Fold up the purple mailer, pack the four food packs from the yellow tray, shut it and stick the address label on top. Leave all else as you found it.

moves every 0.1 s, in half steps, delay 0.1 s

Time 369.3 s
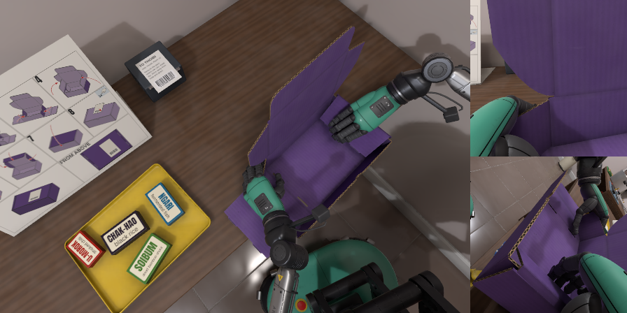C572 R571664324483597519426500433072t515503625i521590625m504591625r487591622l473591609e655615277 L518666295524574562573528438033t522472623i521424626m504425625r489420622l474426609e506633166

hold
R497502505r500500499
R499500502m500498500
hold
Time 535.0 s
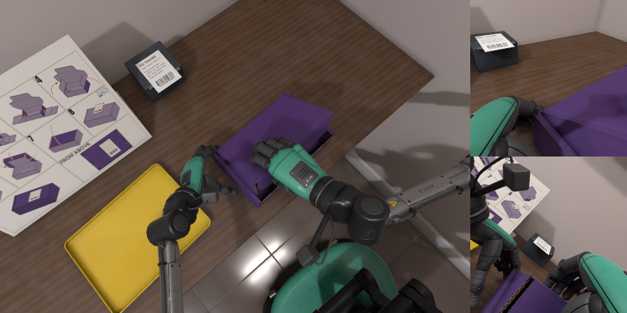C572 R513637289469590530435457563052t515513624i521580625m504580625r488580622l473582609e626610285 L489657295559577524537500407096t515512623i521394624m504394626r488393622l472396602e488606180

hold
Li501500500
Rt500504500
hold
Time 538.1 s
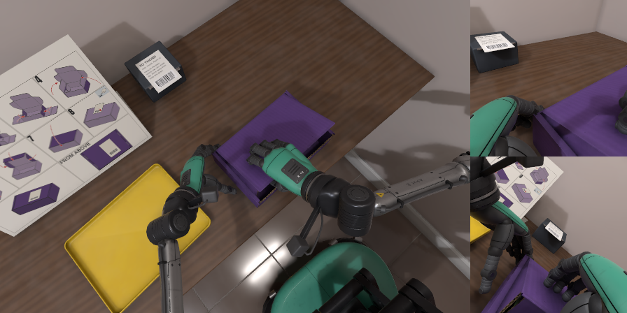C572 R514644288476594523433467566054t516515625i521582626m504584626r488578622l473578609e625611284 L489657295559577524537500407096t515512623i521394624m504394626r488393622l472396602e488606181

R522524475500500500500t499506499i500494499m500495499
R522530475503500503500e517512495 Li501500500
R519536480508500506500t500507499 Li500498499
R514538485508500506500i500496500m500496500
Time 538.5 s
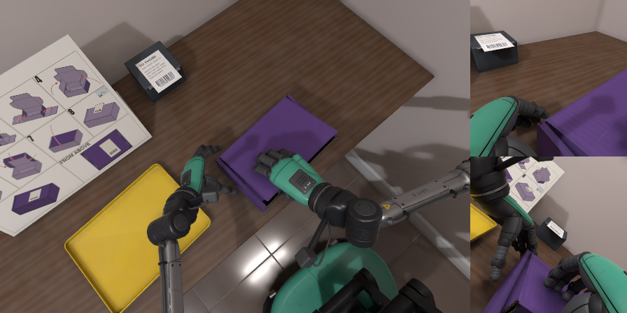C572 R517647284473593527434462565053t515516624i521582625m504585625r487579622l473578609e629613284 L489657295559577524537500407096t515512623i521395624m504394626r488393622l472396602e488606181

R511544488r500498499 Li500499500
R508544491495502497500r500499499
R507540494
R505538496494500493500r500499500
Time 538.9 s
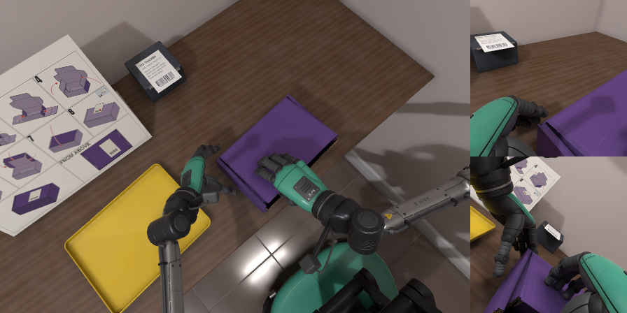C572 R518649283471591529435459564049t514523623i521585625m504588625r487581621l473578609e630615282 L489657295559577524537500407096t515512623i521394624m504394626r488393622l472396602e488606181

R505536496r500499500
Rt501496501i500493500
Rt501495501i500494500m500493500
R499520502493498492500t501493501i500495500m500494500r500501500l500502500
R487498514488494489500t501488500i500499500m500497500r500504500l500504501
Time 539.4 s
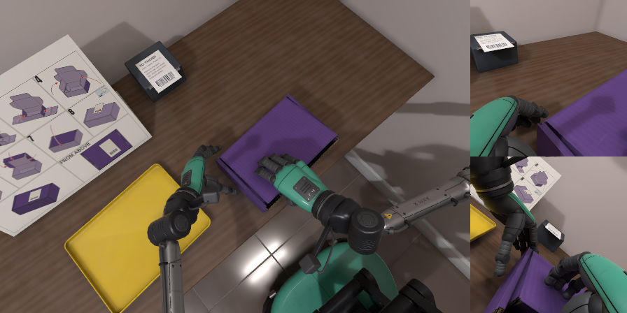C572 R518649283471591529435459564049t514523624i521585625m504588625r487581622l473578609e630615282 L489657295559577524537500407096t515512623i521394624m504394626r488393622l472396602e488606181

R482484518485494484500t500483500i500504500m500501500r500508500l500511500
R484478515482496482500t500486500i500506501m500505501r500508500l500511499e472470517
R490478507483498484500t499491500i500506500m500505501
R498480501488500487500t500495500m500502500l500503499
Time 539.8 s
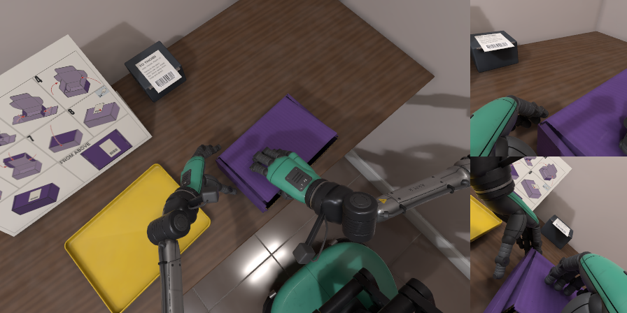C572 R515647286480596519429473565070t515504625i521589626m504589625r487590622l472590609e625610285 L489657295559577524537500407096t515512623i521394624m504394626r488393622l472396602e488606180

R505486494491500492500i500501500
R508490491
R506494492t500502500i500499500
hold
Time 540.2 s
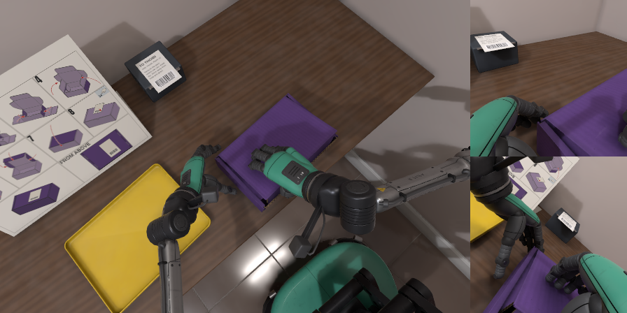C572 R516644284485598514428480566075t515501624i521591626m504590625r487590622l472592608e624609286 L489657295559577524537500407096t515512623i521394624m504394626r488393622l472396602e488606181

Rt500502500
R502500499499500498500
Rt500501500
hold
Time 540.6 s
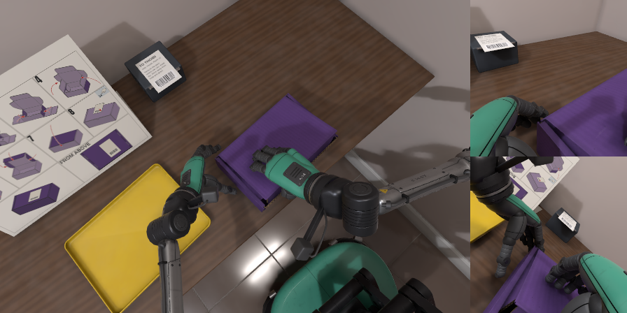C572 R517644284486598513428480567072t515503624i521590625m504590625r487591622l472592608e624609286 L489657295559577524537500407096t515512623i521394624m504394626r488393622l472396602e488606181

hold
hold
R498502501
hold
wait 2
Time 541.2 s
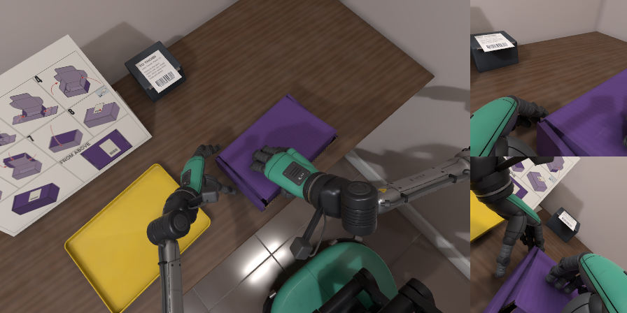C572 R516645284486598513428481566072t515503624i521590625m504590625r487591622l472592608e624609286 L489657295559577524537500407096t515512623i521394624m504394626r488393622l472396602e488606181

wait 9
R502500499501500502500
R510504497504500505500
R519510494506500507500
R519516492506500505500
R513522494
